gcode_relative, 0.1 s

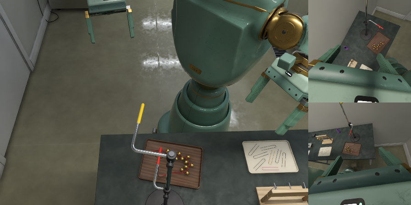R 425 -148 433, 43 62 -65, 82 -58 -1, 110. L 370 342 456, 56 -6 -83, -46 -85 -25, 110. Camera 814 392 1002, -42 -39 -82, -68 73 0

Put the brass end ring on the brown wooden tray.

T1 G91 G1 X0.6 Y0.0 Z-0.3
T2 G91 G1 X0.4 Y0.2 Z-0.3
